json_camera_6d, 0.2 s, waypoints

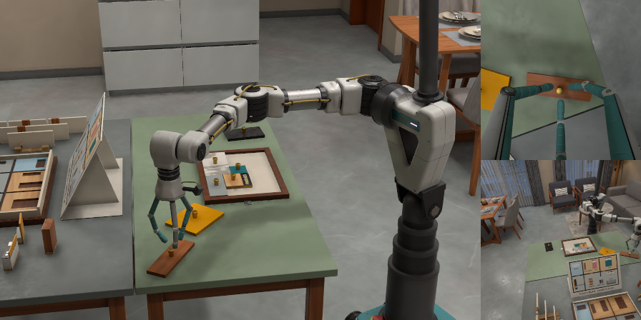R -188 225 1963, 1 90 44, -71 32 -63, 35, tips 0 -24 199, 21 12 200, -21 12 199. Base. Camera 1121, -1 -90 -44
{"arm": {"position": [-0.188, 0.225, 1.963], "rotation": [0.704, 0.304, -0.642, -0.710, 0.319, -0.627], "gripper": 0.035, "thumb": [0.000, -0.024, 0.199], "index": [0.021, 0.012, 0.200], "middle": [-0.021, 0.012, 0.199]}, "base": [0.000, 0.000, 0.000]}

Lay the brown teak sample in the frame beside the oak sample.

{"arm": {"position": [-0.193, 0.230, 1.964], "rotation": [0.704, 0.309, -0.640, -0.710, 0.312, -0.631], "gripper": 0.035, "thumb": [0.000, -0.024, 0.199], "index": [0.021, 0.012, 0.200], "middle": [-0.021, 0.011, 0.199]}, "base": [0.000, 0.000, 0.000]}
